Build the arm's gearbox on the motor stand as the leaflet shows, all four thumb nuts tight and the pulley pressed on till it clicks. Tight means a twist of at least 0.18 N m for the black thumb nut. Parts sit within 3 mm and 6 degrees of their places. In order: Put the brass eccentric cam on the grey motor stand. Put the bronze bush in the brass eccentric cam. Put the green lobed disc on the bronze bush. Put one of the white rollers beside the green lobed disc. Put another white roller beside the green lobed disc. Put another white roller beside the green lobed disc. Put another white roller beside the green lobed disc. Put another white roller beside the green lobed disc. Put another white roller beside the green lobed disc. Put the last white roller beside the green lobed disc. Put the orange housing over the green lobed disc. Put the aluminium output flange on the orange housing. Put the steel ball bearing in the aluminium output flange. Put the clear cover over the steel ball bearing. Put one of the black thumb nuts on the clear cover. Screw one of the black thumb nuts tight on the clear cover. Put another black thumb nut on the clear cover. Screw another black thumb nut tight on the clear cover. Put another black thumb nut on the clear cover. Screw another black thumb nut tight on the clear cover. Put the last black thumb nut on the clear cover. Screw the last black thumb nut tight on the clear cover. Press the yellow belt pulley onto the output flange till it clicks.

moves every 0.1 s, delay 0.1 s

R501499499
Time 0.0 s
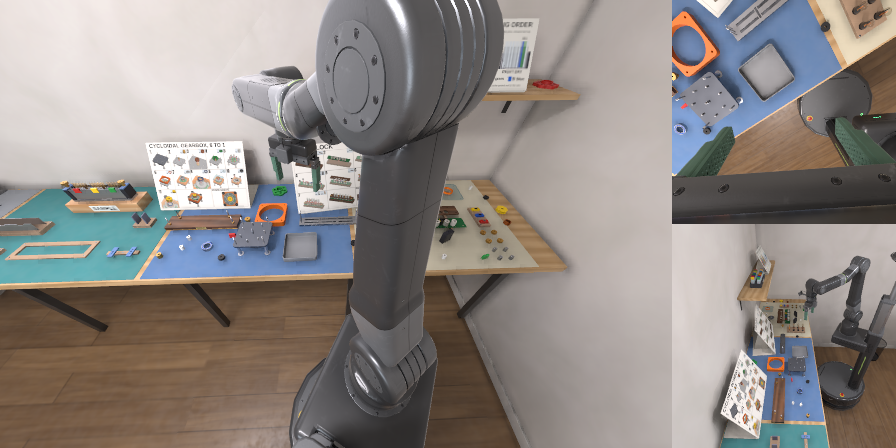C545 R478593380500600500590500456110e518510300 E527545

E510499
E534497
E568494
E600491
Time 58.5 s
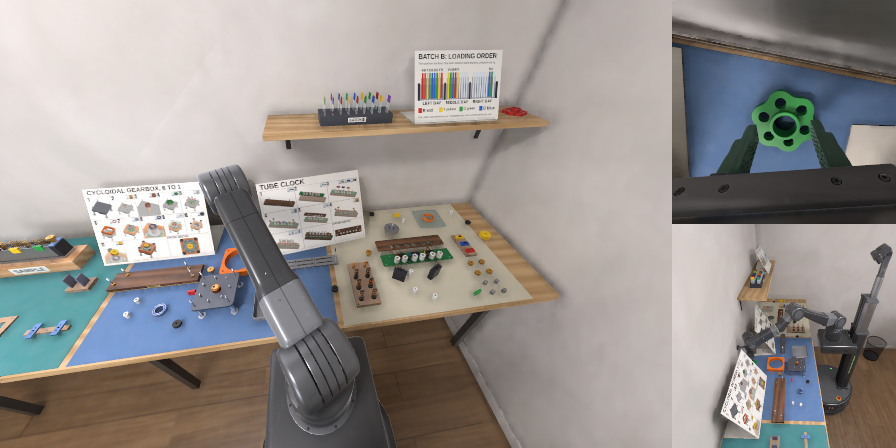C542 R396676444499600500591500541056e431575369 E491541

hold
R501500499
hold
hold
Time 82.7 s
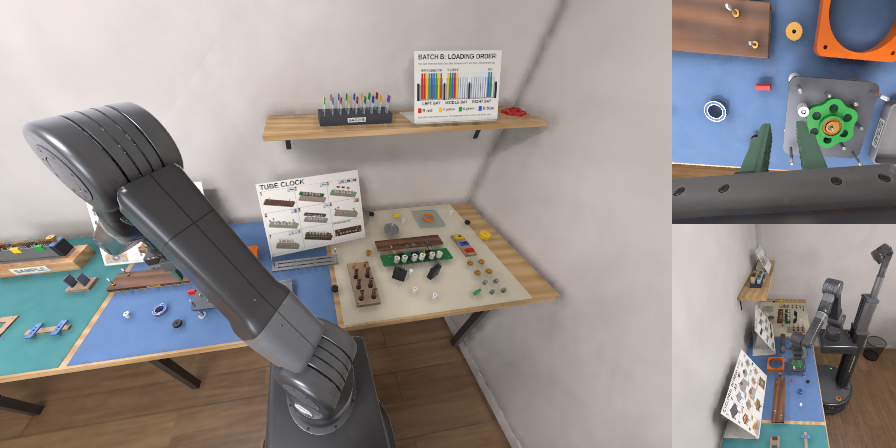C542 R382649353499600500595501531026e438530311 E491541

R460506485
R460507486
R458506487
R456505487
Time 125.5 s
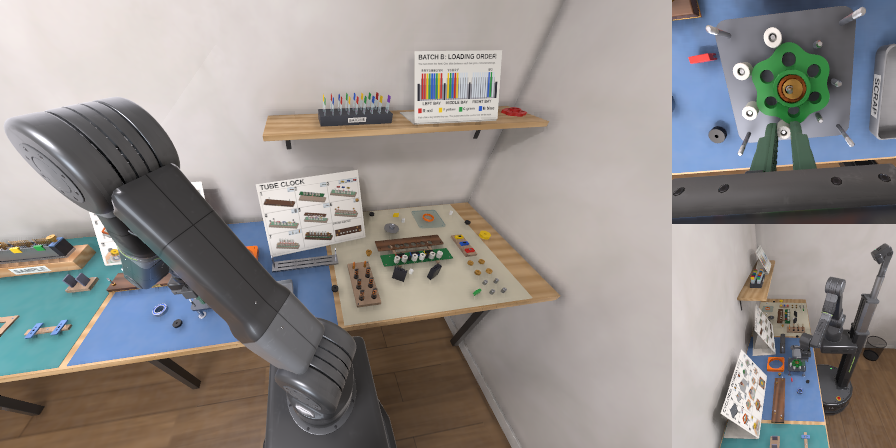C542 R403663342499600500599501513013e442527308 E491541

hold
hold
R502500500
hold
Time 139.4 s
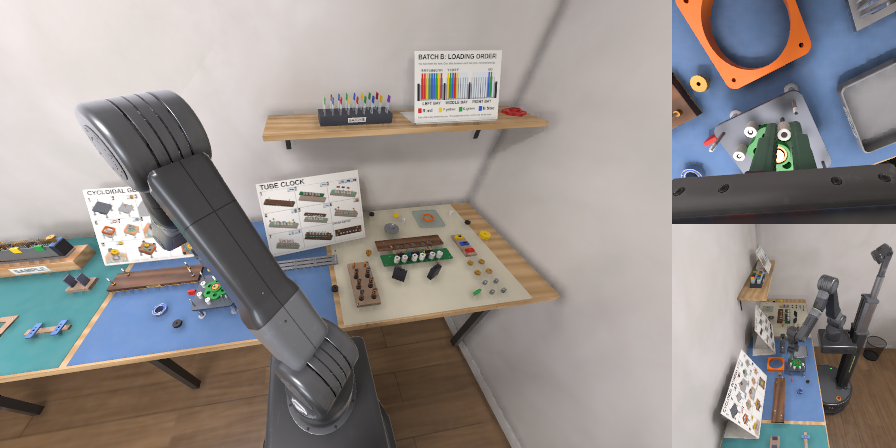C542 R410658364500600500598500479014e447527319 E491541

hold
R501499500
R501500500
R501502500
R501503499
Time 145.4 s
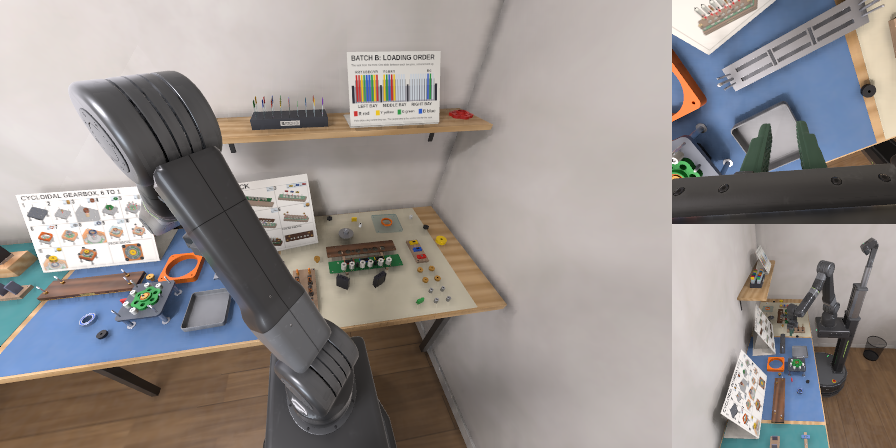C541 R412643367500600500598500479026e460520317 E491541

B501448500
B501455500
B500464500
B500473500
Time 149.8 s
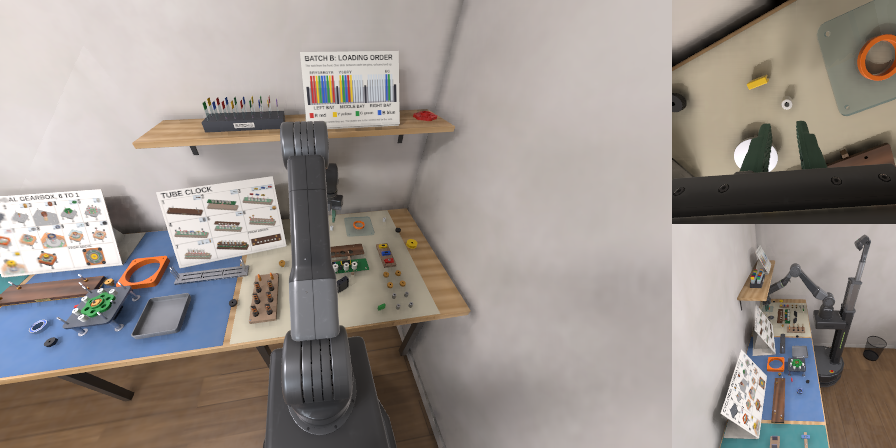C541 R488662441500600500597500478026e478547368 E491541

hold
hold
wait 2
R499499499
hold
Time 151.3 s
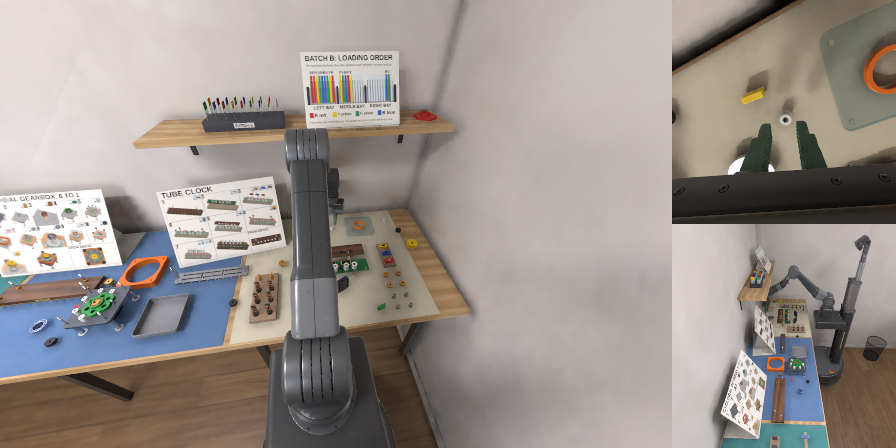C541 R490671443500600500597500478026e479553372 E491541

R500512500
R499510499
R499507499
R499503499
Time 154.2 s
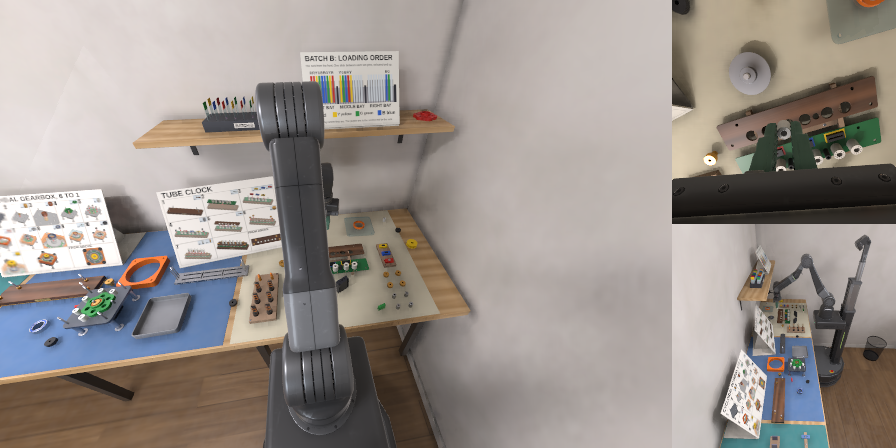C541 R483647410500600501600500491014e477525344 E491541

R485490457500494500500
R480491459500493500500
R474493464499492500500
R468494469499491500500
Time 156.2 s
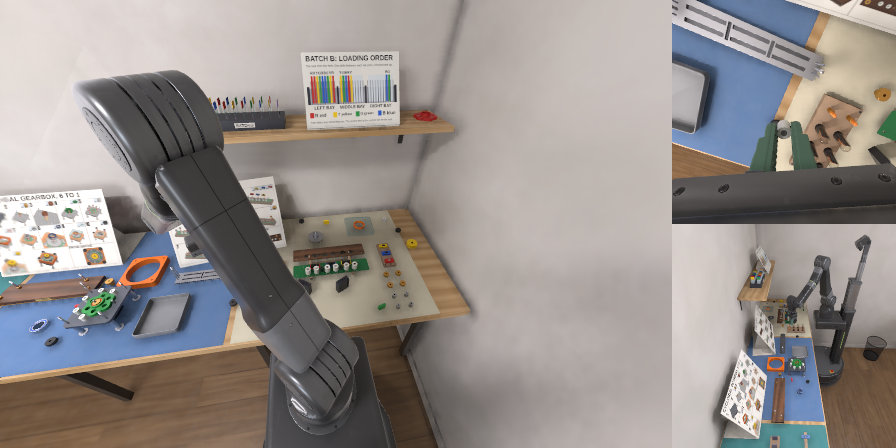C542 R405649368500600500579500561014e451527318 E491541

R458499485499490501500
R457499485500490500500
R457499486500490500500
R458499486500490501500
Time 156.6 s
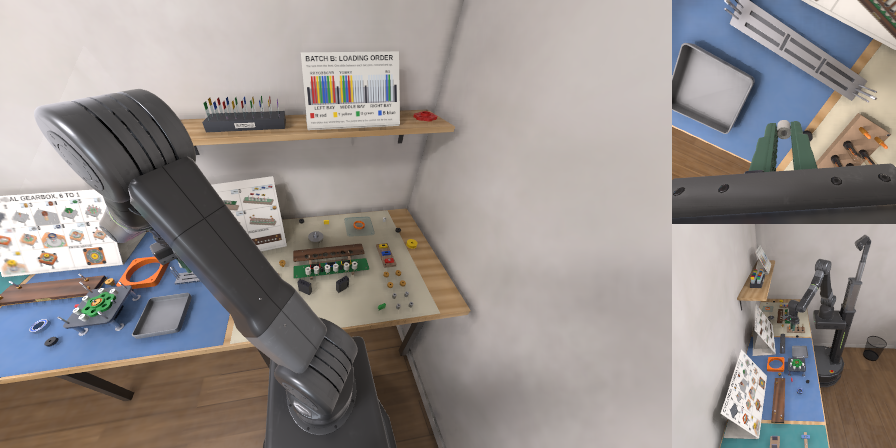C542 R385649362500600499569500573014e441532316 E491541

R458500487500490501500
R457500487500491501500
R456501487500492500500
R456502488500492500500
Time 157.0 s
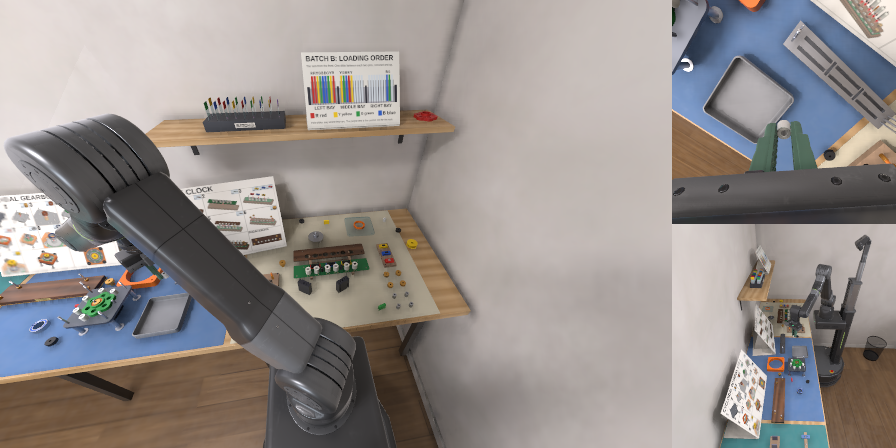C542 R366649356500600500558500582014e430539314 E491541

R456503488500492501500
R456504487500493501500
R457504487500493501500
R457504489500493501500
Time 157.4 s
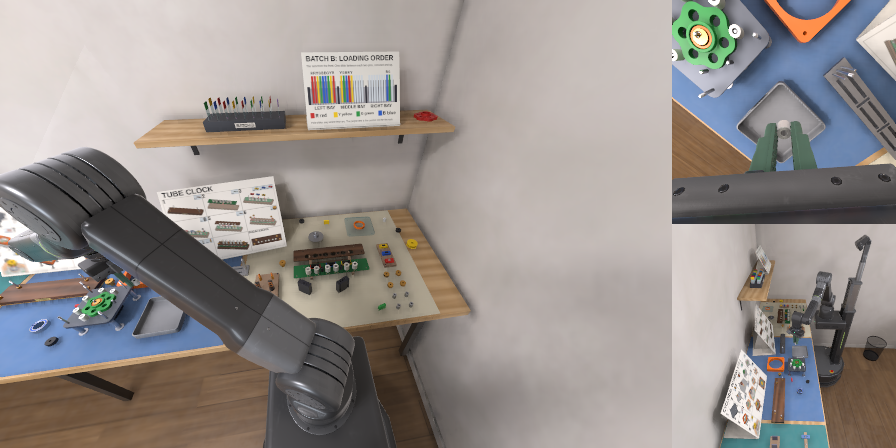C542 R346651351500600500548500588014e418549312 E491541

R456506489500493501500
R458510490500493500500
R470516492500495500500
R485521495500497501500
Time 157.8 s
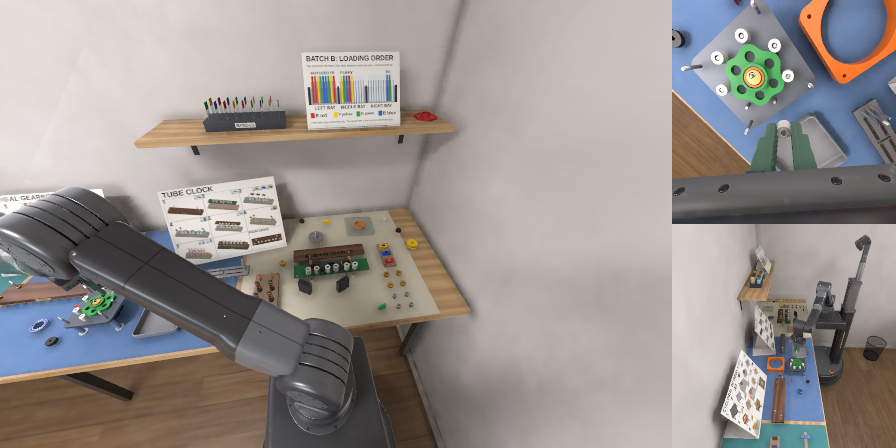C542 R328656347501600499539500592014e407562311 E491541

R495519497
R500514499
R501507500
R501502500
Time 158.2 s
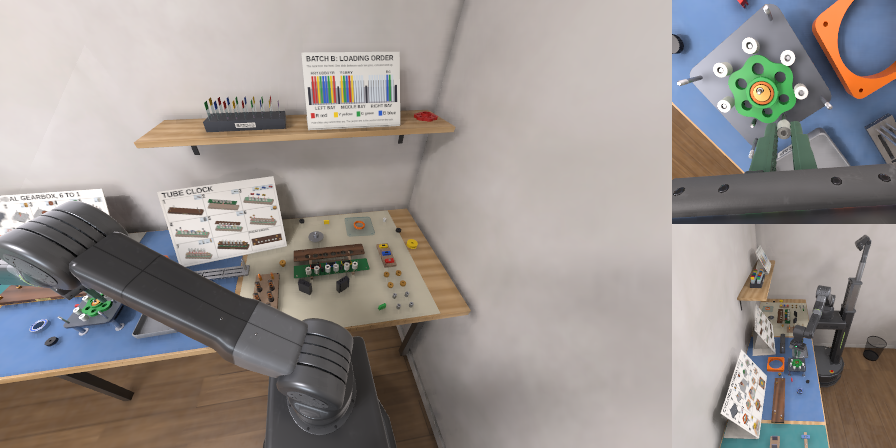C542 R327663346500600499538501592014e405566311 E491541

hold
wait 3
R502499500
hold
R502499500
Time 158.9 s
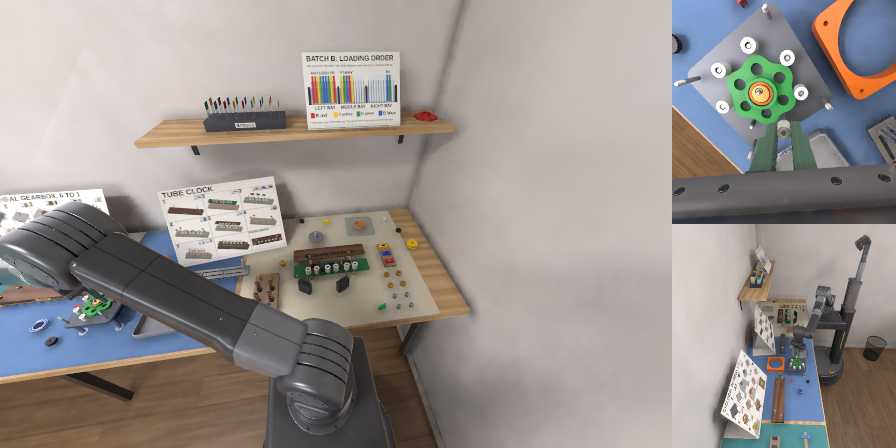C542 R327663347500600499538501592014e405566311 E491541

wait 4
R500499500
hold
hold
R501500500
R501502500
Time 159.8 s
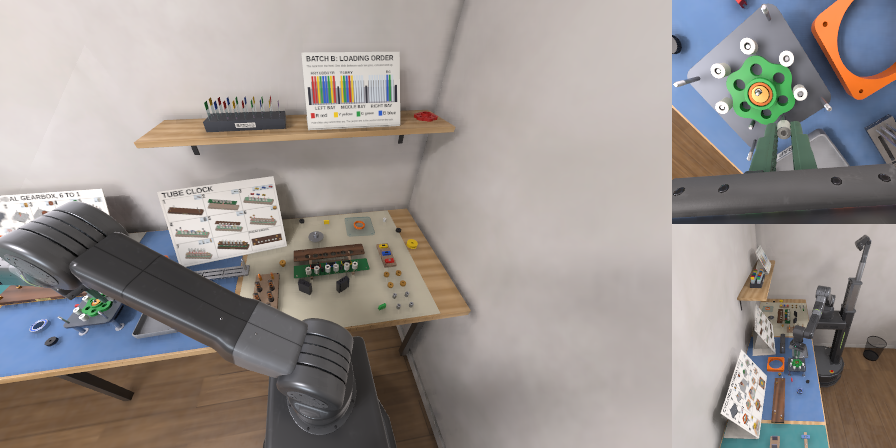C542 R327663347500600499538501592014e405566311 E491541

R501502499
R501502499
R501502499
R501502500
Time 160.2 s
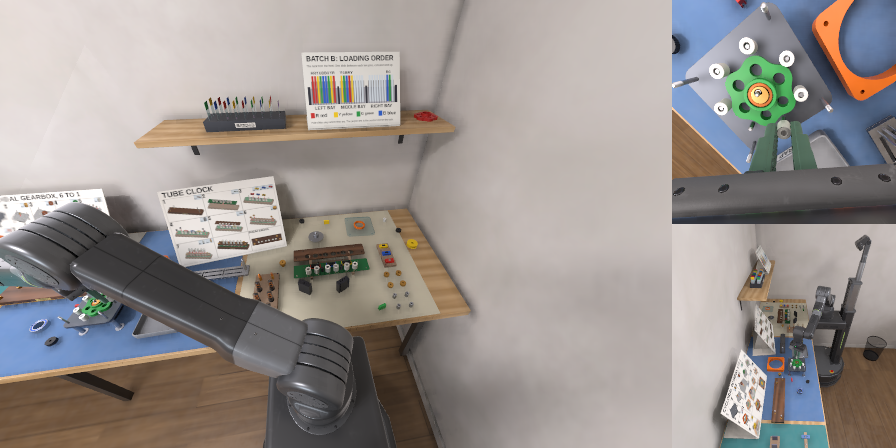C542 R327664347500600499538501592014e404567311 E491541

R502502499
R502503499
R502504499
R502503499
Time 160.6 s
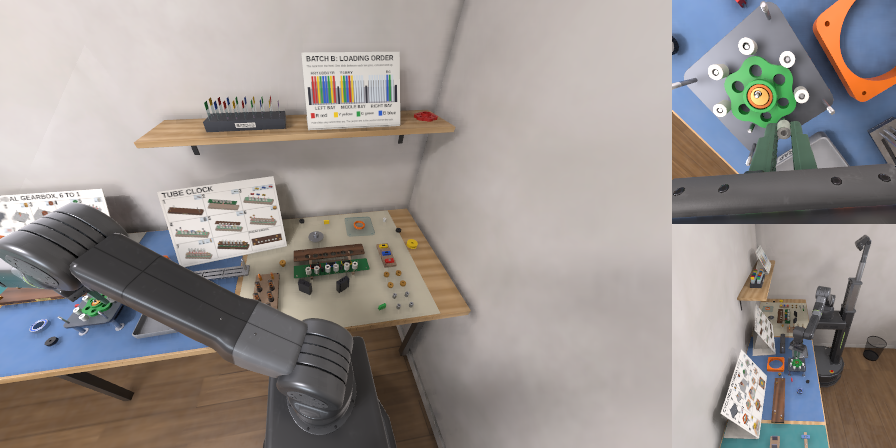C542 R327665347499600500538501592014e404567311 E491541

R502503499
R502503499
R503503499
R503503499
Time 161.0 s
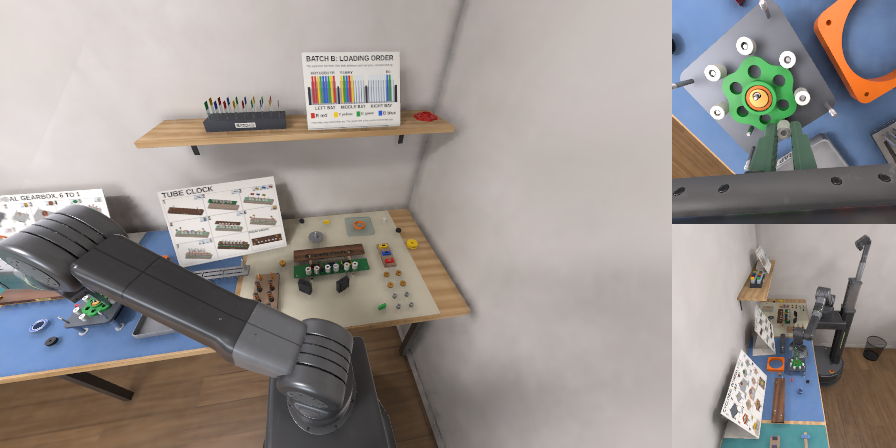C542 R327667347499600500538501592014e404567311 E491541

R502503499
R502498499
hold
hold
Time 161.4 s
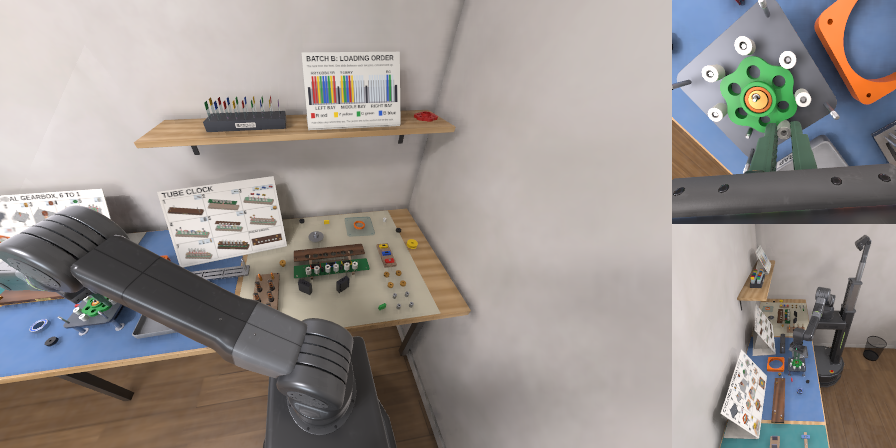C542 R327667347499600500538501592014e404568311 E491541

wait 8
R502499499
R502500499
R502501499
hold
R502501499
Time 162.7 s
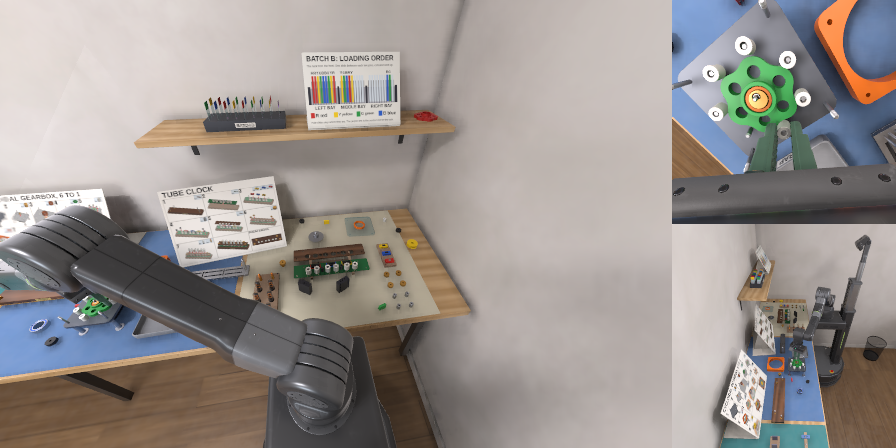C542 R327668347499600500538501592014e403568311 E491541

hold
hold
R502500499
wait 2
R502499499500500500514
R502499499500500500512
hold
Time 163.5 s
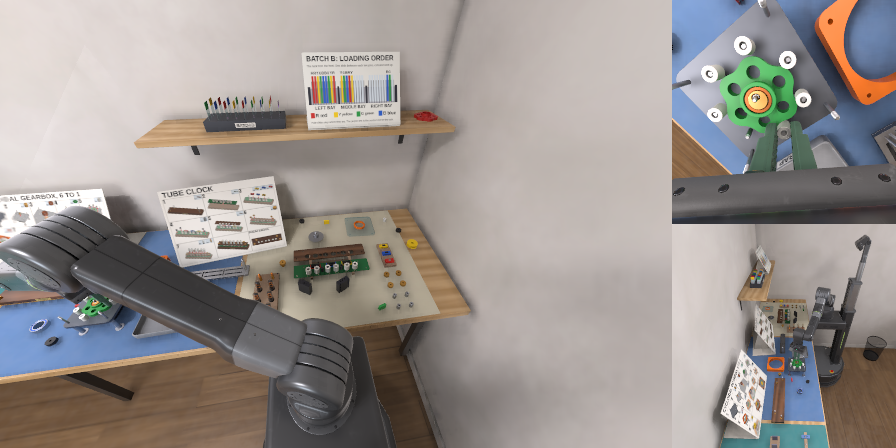C542 R327668347499600500538501592014e403568311 E491541

hold
hold
hold
hold
hold
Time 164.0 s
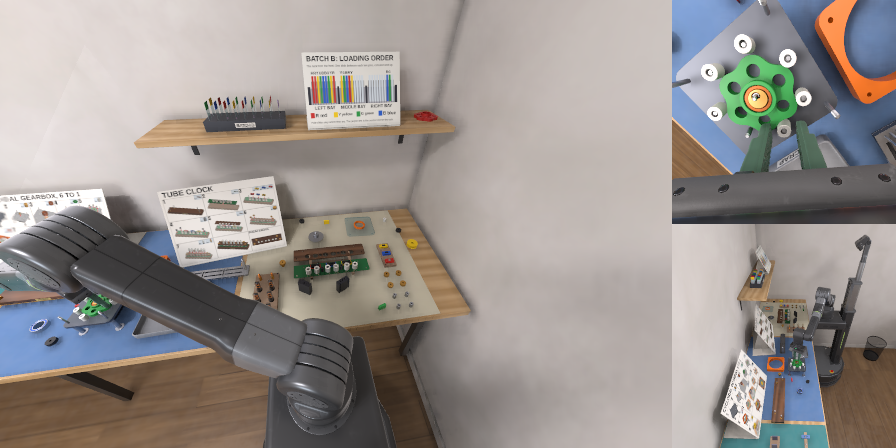C542 R327668346499600500538501592026e403568311 E491541

R501492500
R501484500
R501476500
R503471501
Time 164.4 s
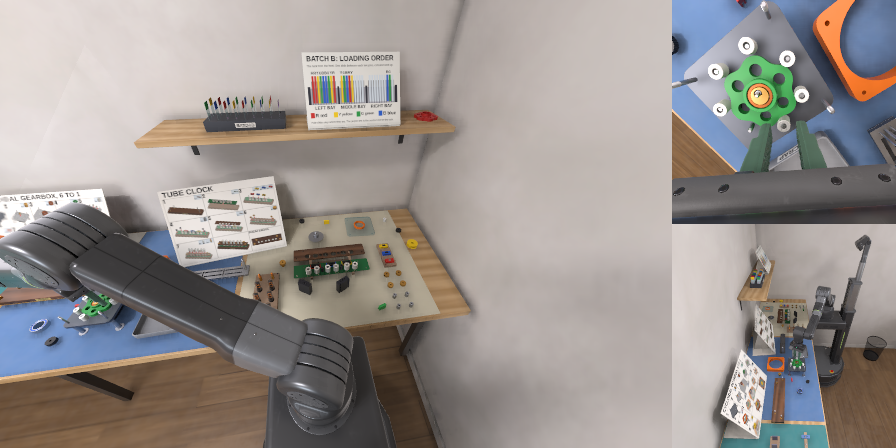C542 R327662347499600500538501592026e405565311 E491541

R512467503500502499500
R524468504500504499500
R537479506500506500500
R545491508500507500500
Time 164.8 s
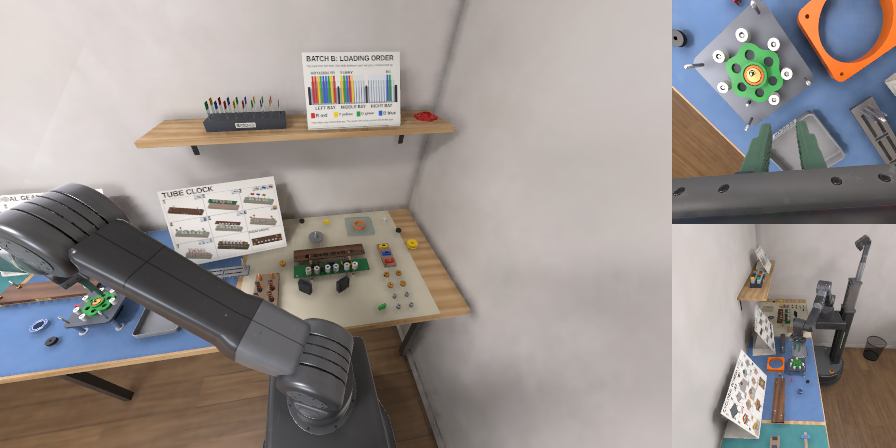C542 R337650348500600500543500590026e414554311 E491541

R547497510500507500500
R546498510500508500500
R547498510500508500500
R547498510500508499500
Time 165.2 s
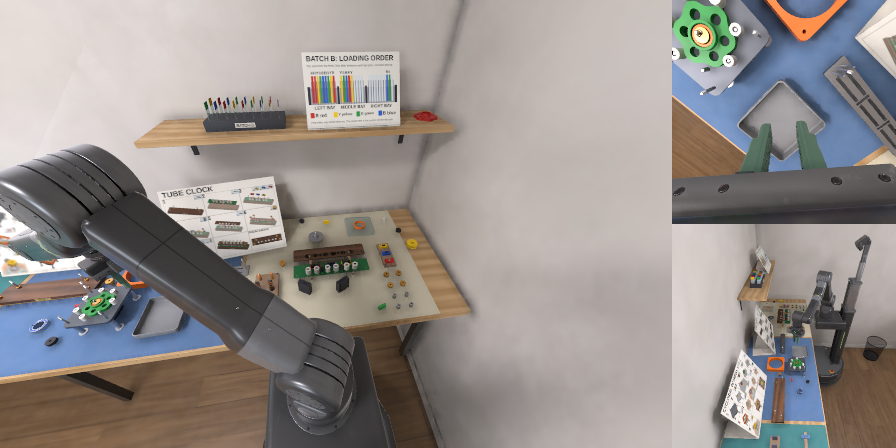C542 R357649353499600500553501585026e425542312 E491541

R546498510500508499500
R546498510500507500500
R546499510500507500500
R546500511500508499500
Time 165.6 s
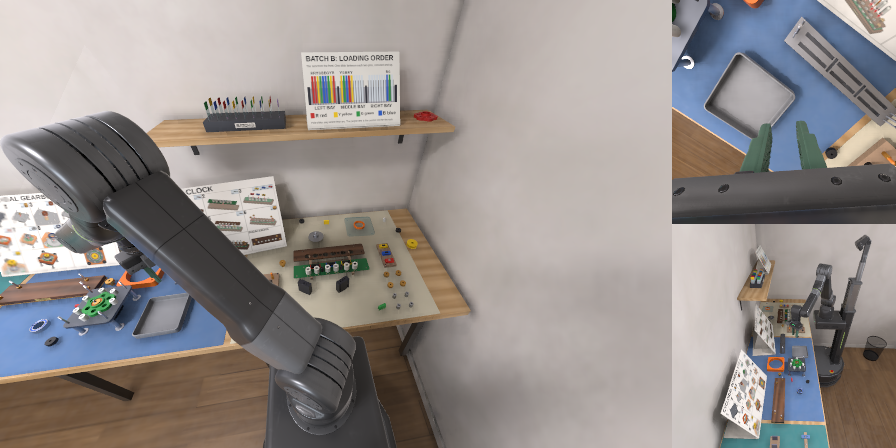C542 R377649357499600499563501578026e437534314 E491541

R546499513500509499500
R546498514500509500500
R545499515500508500500
R544501515500509500500
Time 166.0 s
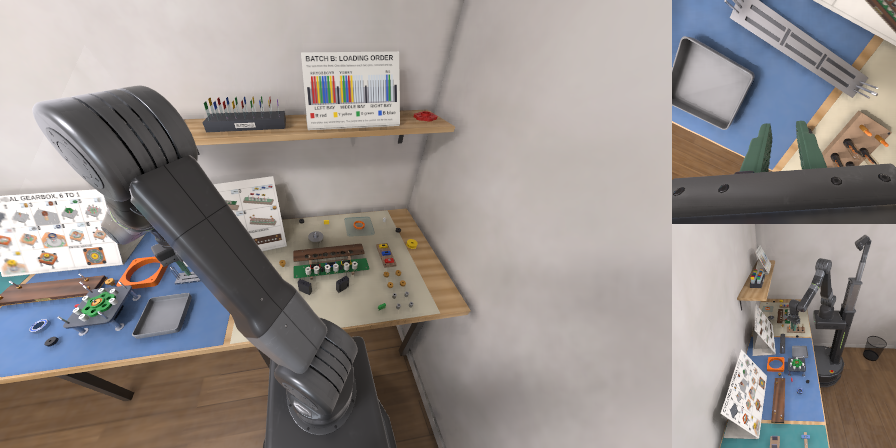C542 R396649364499600499573501569026e447528316 E491541

R544502515500509499500
R545501515501509499500
R545501515501509500500
R544500515500509500500
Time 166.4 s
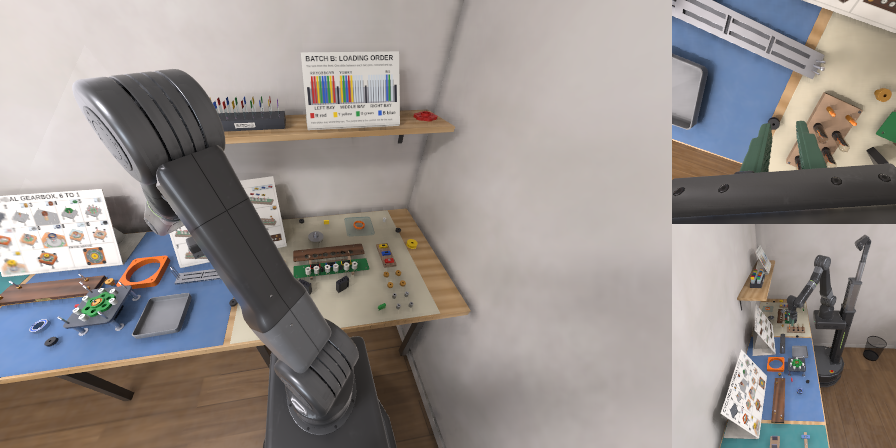C542 R416650370499600500582501558026e456525318 E491541

R544501516500509500500
R545501518500509500500
R545500518500509499500
R544500517500509499500
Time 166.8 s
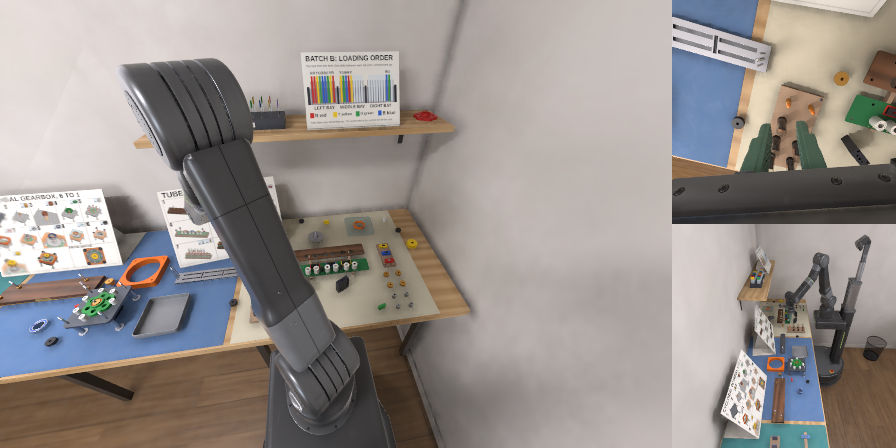C542 R433650377499600499588501547026e462524321 E491541

R544501516500509499500
R544501515501509500500
R544500515501509500500
R544499514500509499500
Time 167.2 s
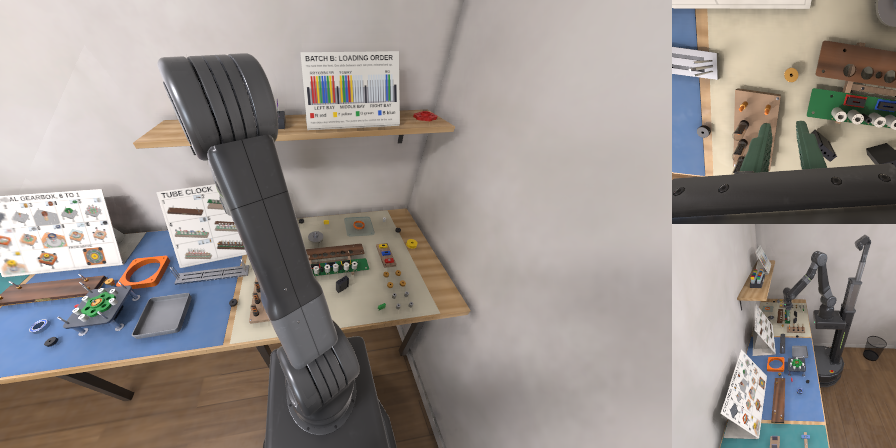C542 R454651385499600500594501533026e472523326 E491541

R543499514500509499500
R543499515500509499500
R544500514500510499500
R545501514501509500500
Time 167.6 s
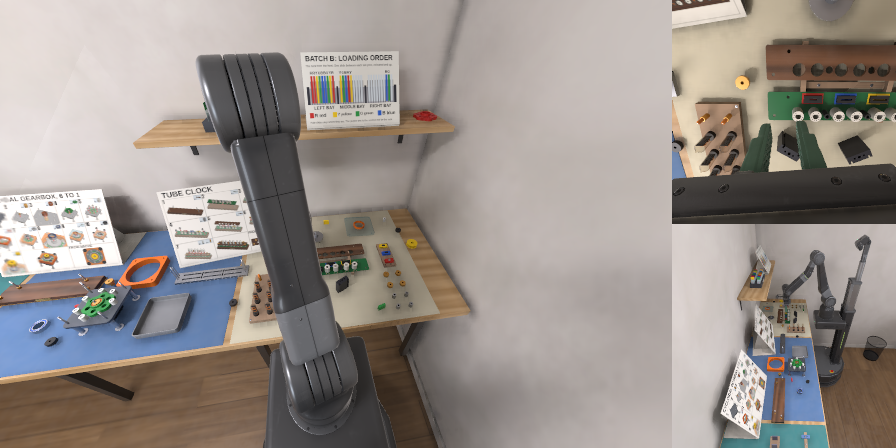C541 R466643387499600499598501519026e471515325 E491541

R546501514501509500500
R546501514500509499500
R545501516500509499500
R544502517500509499500
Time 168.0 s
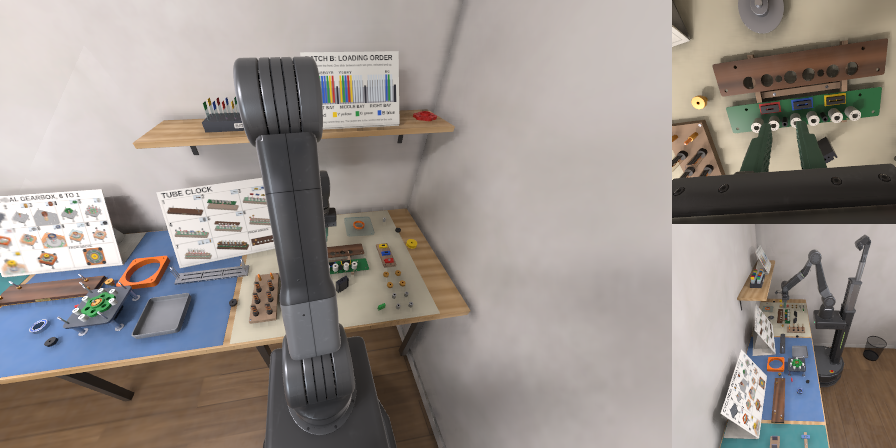C541 R486644393499600499600501505026e479517331 E491541

R543501516500509499500
R542501516501509500500
R541502518501509500500
R539504521500508499500
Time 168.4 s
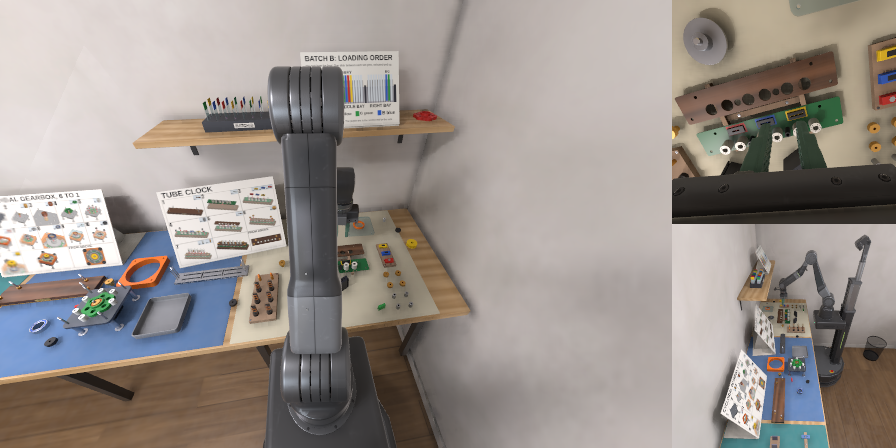C541 R502645400499600500600501493026e485519336 E491541

R535506526500506499500
R531508530500505500500
R529509532500504500500
R529510534501503499500
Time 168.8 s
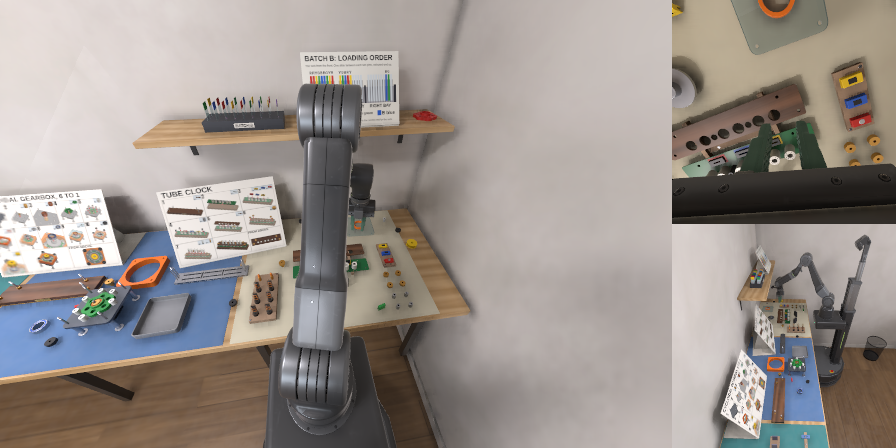C541 R519648414499600499599501483026e494529349 E491541

R529511534501503499500
R528512534500503500500
R528512536500503500500
R527511536501503499500
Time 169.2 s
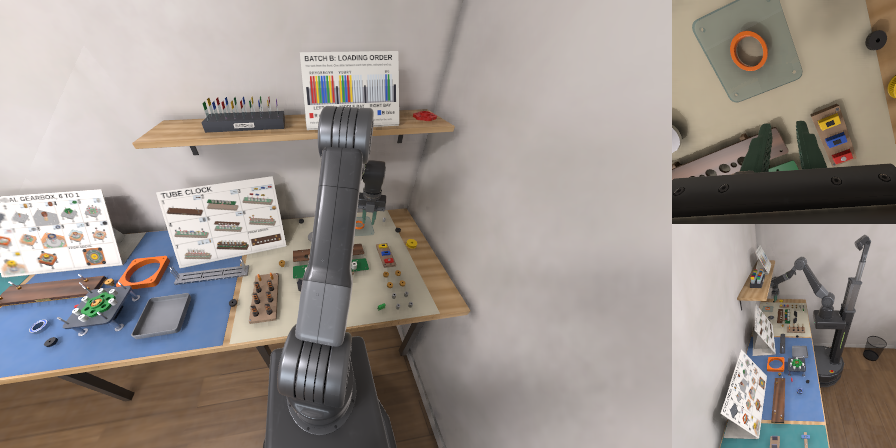C541 R532654430499600499598501479026e501541361 E491541

R527511535501503499500
R527511534501504500500
R528512534501504500500
R526512534501503500500
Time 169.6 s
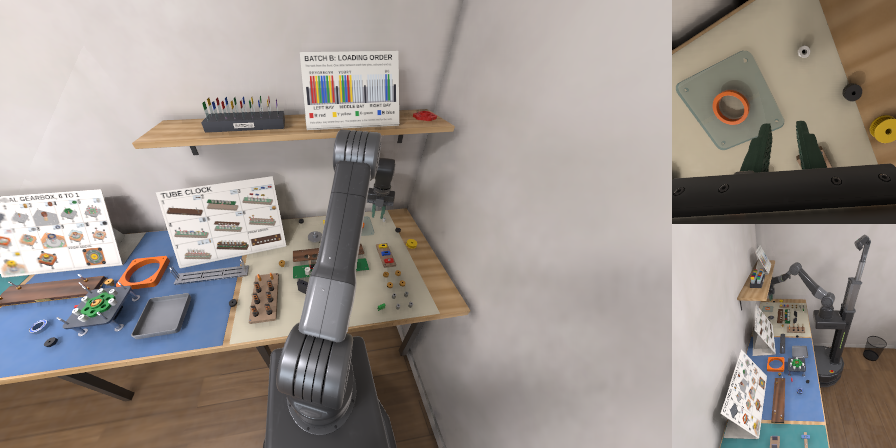C541 R545659445499600500596501473026e508556372 E491541

R523510530501502500500
R519508524500502499500
R514505517500502499500
R509503511
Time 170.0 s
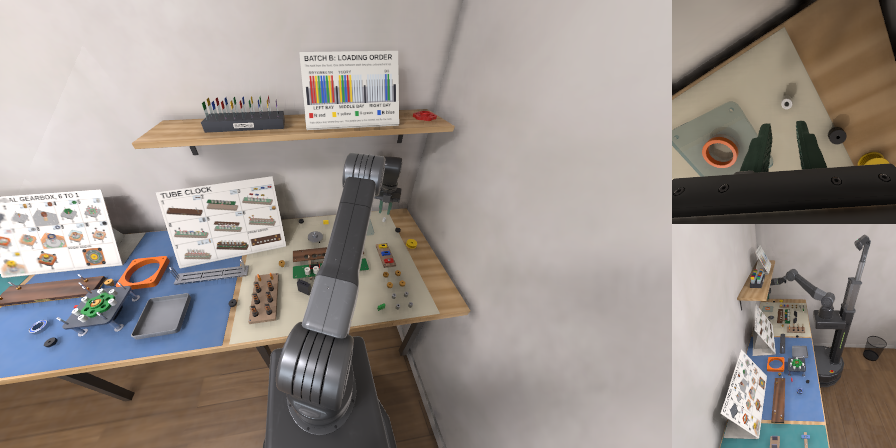C541 R553663456499600499595500470026e513572379 E491541

R505500505
hold
hold
R499499499
hold
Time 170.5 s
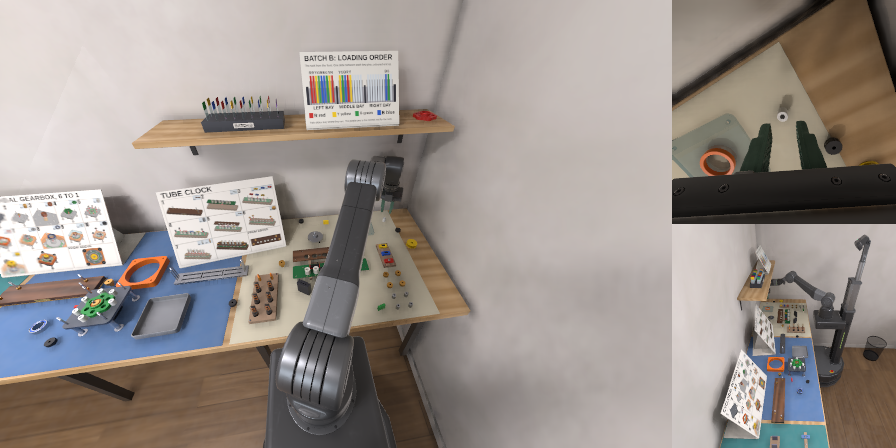C541 R555664458500600500595500470026e514575380 E491541

hold
R498499499
hold
R498499499
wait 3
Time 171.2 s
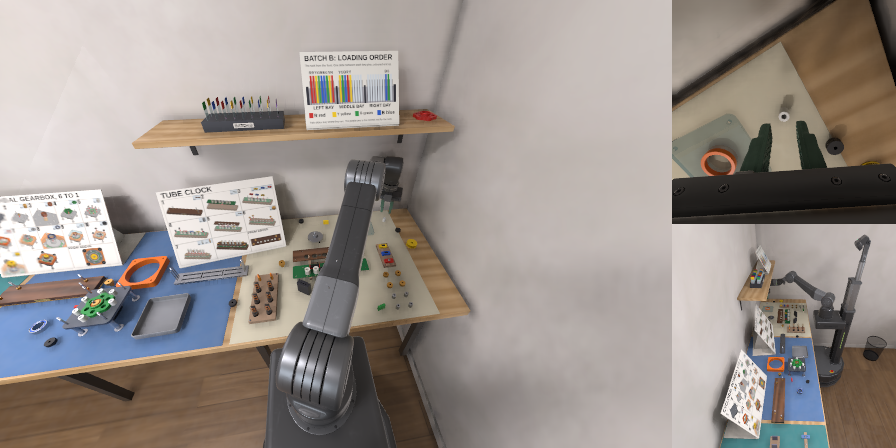C541 R555664458500600500595500470026e514575380 E491541

R499501498
R499504498
R499507499
R499510499
R498513499
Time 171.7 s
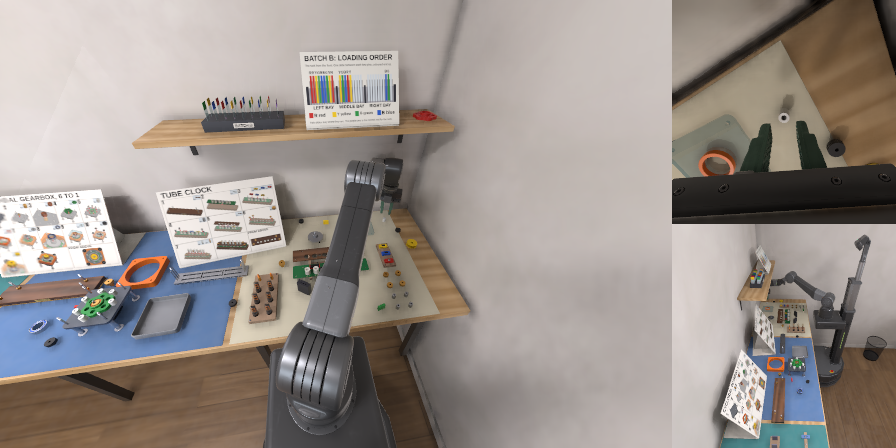C541 R554667458500600499595500470026e514576381 E491541

R498515499
R499514499
R499511499
R499507499
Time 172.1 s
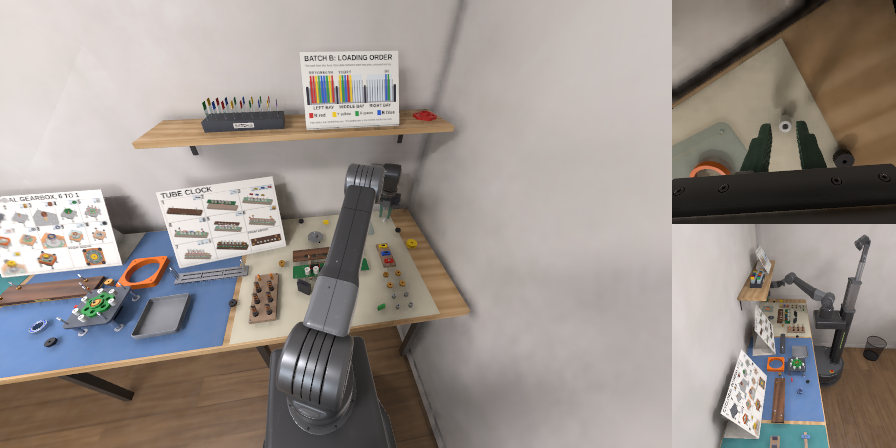C541 R554672458500600499595500470026e514579382 E491541

R499505498
hold
R500500499
hold
